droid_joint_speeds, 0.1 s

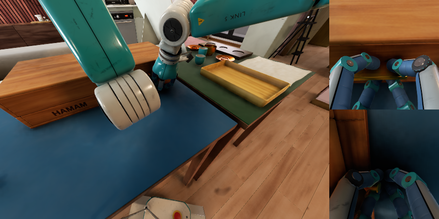R joints 79 9 -86 65 -112 55 83, 518 75 19, 28 24 -93, -96 12 -26, 5, tips 0 -10 123, 8 0 124, 0 8 124, -9 0 125. L joints 94 14 -127 111 -129 106 125, 427 202 67, 72 58 -39, 66 -39 64, 9, tips 0 14 120, 16 0 121, 0 -8 124, -8 0 124. Torso joints 419. Base. Head 8 45. Camera 158 11 253, 70 10 -71, 14 -99 0

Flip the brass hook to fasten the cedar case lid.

[0.00, 0.00, 0.00, 0.00, 0.00, 0.00, 0.00, 1.00, 0.000, 0.029, -0.022, -0.036, 0.000, -0.027, 0.000, -0.035, -0.027, 0.046, 0.000, -0.035, 0.00, 0.00, 0.00, 0.00, 0.00, 0.00, 0.00, 1.00, 0.000, 0.000, 0.000, 0.000, 0.000, 0.000, 0.000, 0.000, 0.000, 0.000, 0.000, 0.000, 0.000, 0.000, 0.000, 0.00, 0.00, 0.00]
